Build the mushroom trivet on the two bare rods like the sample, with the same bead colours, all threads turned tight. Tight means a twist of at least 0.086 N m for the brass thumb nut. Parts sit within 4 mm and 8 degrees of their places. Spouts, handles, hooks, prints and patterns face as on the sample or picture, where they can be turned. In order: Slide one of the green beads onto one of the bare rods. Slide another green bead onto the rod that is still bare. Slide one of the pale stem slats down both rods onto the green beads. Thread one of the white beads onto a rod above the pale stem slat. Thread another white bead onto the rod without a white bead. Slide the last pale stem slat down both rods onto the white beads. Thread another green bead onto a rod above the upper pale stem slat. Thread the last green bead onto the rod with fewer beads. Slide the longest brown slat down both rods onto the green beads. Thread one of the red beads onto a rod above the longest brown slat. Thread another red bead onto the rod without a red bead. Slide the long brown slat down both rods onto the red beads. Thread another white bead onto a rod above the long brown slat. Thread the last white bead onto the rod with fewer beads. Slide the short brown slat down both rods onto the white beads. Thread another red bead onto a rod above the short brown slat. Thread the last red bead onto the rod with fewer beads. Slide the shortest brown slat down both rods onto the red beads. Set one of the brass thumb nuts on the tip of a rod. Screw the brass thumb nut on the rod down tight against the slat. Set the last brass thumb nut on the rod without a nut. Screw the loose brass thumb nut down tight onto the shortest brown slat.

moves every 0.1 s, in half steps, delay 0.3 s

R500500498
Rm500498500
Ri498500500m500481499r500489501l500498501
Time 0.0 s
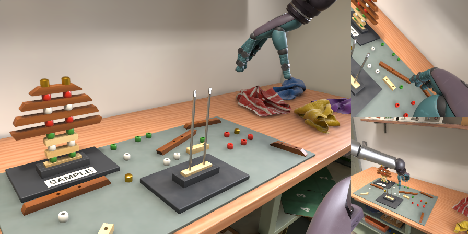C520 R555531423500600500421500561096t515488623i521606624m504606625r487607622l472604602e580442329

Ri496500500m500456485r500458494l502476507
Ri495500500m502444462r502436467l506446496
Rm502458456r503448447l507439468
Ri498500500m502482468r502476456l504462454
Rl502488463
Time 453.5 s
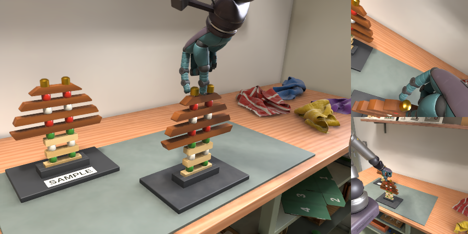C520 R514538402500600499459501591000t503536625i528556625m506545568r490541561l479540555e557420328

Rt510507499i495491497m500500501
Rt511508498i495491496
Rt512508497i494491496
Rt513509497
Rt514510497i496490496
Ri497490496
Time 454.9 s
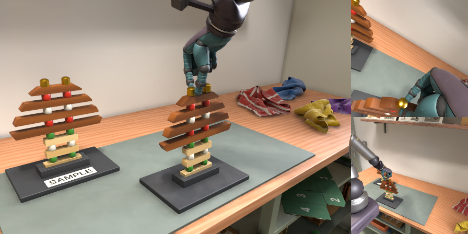C520 R514538402500600499459501591008t516530624i515563625m507545569r490541563l478540556e557420328

Rt495508500i504493500
Rt504511499i497490498
Rt510513498i493487496
Rt512508499i495491497
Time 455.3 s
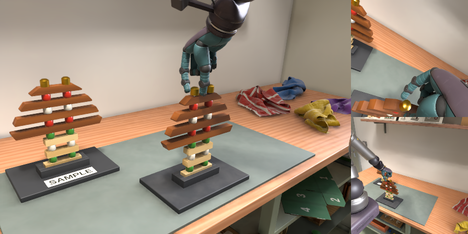C520 R514538402500600499459501591006t503531625i527561626m506545569r490541563l478540556e557420328

hold
Ri496491497
Rt510508498i495491496
Rt511508497i494491495
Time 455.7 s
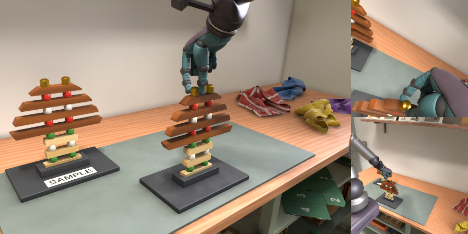C520 R514538402500600499459501591000t505537625i526556626m506545569r490541563l478540556e557420328

Rt512509496
Rt513510497i496490496
Ri497490497
Rt513512497
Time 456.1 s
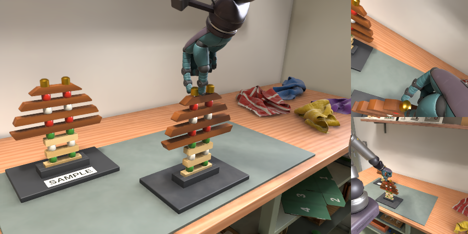C520 R514538402500600499459501591001t506535624i522557625m506545569r490541563l478540556e557420328

Rt502505498
Rt501499499i499502500
Rt501491501i498510501
Rt502488502i498513502
hold
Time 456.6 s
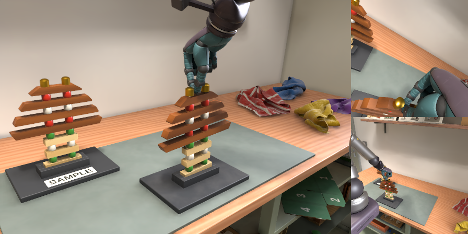C520 R514538402500600499459501591000t515540623i517551624m506545569r490541563l478540556e557420328

Rt500494501
Rt499498500i500502500
Ri501501500
Ri499500500
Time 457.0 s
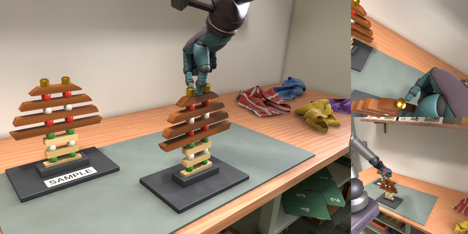C520 R514538402500600499459501591010t516529625i515563625m507545569r490541563l478540556e557420328

Ri499501500m500499504r500500502l500500501
Rl501499503
Rm500499504
Rr500500502
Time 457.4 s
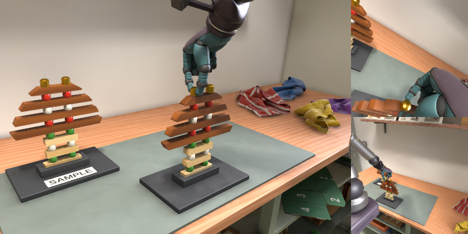C520 R514538402500600499459501591012t516528624i515565625m507545569r490541563l478540556e557420328

Rl500500501
Rr500499501e503498507
Re504496509
Re508494512
Re508494512
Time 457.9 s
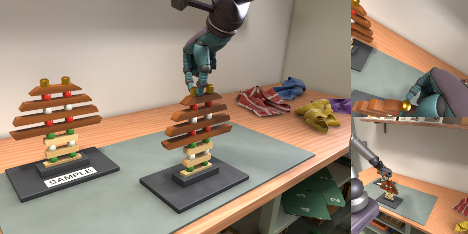C520 R514538402500600499459501591011t516528624i515565625m507544574r490541566l479539559e557420328

Re508494514
Rt499494500i500506500e508494514
Rt499486500i500514500
R504492501
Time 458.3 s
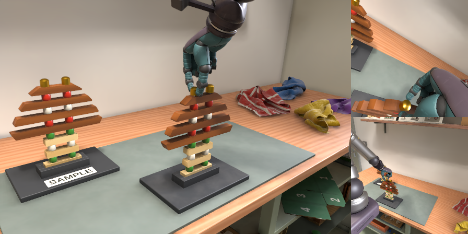C520 R514538402500600499459501591011t516528624i515565625m507544574r490540566l479539559e558419330

R502480498
R505462497
R510438490e580466509
R518414481e614456509
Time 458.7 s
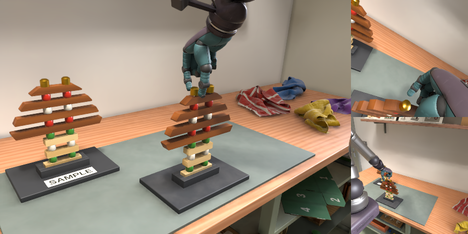C520 R514538402500600499459501591028t515517625i515577626m507544574r490540566l479539559e559418331

R531400467e650454514
R539398456e672460528
R541414453e664472545
R538434458
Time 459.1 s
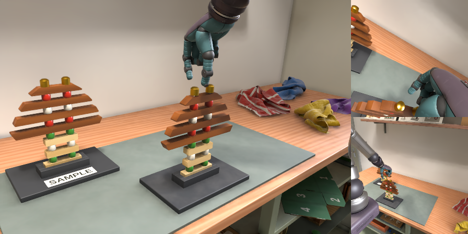C520 R515530400500600499459501591032t514514624i515579625m507544574r490540566l479539559e569413332

R527460475
R515480486
hold
hold
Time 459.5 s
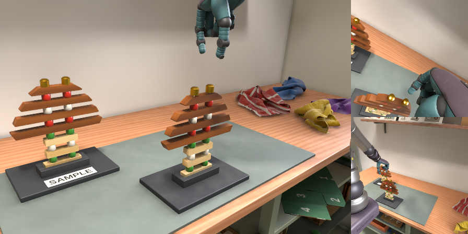C520 R520516394499600499459500591032t514514624i515579625m507544574r490540566l479539559e595408338

hold
hold
hold
hold
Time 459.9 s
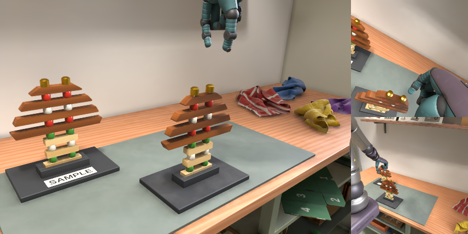C520 R522513392500600499459501591032t514514624i515579625m507544574r490540566l479539559e601408341

hold
hold
hold
hold
